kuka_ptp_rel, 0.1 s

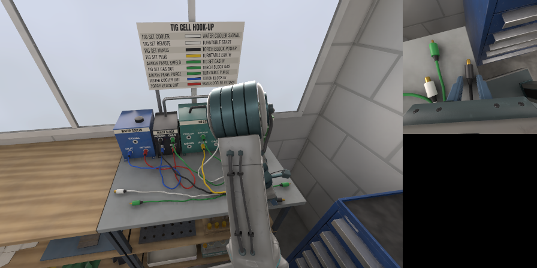R joints -14 26 -41 137 -39 21 116, 347 -235 17, -11 -49 -86, -98 22 0, 28. Torso joints 477. Base. Head -11 37. Camera 9 134 654, 79 -15 -60, -18 -98 0

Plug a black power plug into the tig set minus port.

PTP_REL {A1 0.50, A2 0.10, A3 0.03, A4 -0.16, A5 0.01, A6 -0.17, A7 -0.39}
